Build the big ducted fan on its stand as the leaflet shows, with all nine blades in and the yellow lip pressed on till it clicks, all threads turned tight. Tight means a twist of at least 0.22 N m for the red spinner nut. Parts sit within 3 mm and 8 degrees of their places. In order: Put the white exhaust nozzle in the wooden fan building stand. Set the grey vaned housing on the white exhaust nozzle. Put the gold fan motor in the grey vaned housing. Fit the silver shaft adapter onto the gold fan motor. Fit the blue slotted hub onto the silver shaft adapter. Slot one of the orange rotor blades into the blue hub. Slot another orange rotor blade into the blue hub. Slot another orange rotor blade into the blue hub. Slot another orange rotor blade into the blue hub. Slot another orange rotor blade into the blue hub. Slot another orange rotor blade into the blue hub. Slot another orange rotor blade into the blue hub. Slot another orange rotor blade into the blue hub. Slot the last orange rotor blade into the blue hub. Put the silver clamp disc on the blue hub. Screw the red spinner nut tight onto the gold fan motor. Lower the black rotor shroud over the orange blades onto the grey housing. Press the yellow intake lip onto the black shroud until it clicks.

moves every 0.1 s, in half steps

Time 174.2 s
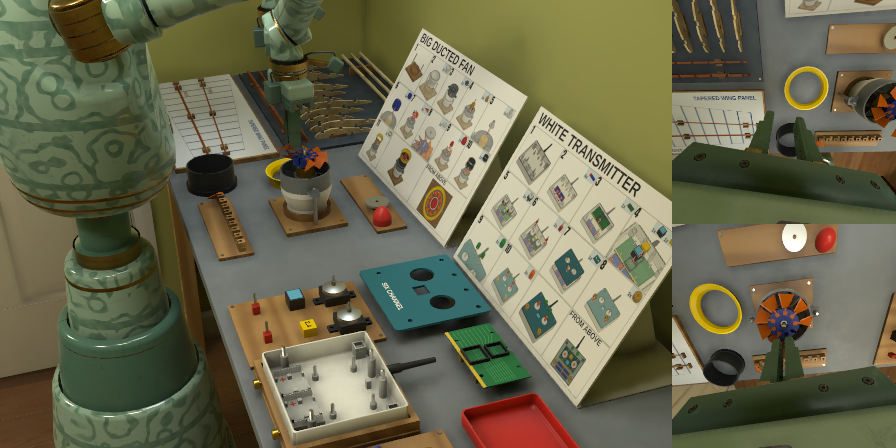C529 R473675641499600499541500409005e485576584 L465667694500600500506500400029e423597751

R508514498
R502504499500498500500
R499500498
hold
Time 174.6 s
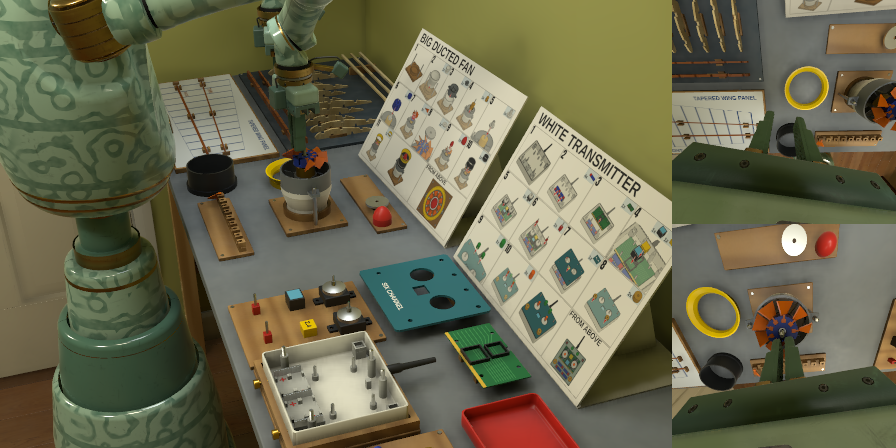C529 R475677640499600499542500409005e486577584 L465667694500600500506500400029e423597751

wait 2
R497500499
R497504499
R497506499
R500508500
